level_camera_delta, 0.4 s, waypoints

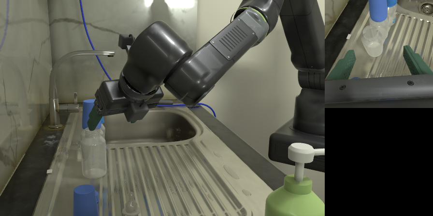R -99 188 676, -42 66 62, 82 -1 57, 82. Camera 1187, 0 23 97, 100 0 0

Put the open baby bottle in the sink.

R490506481502501502500
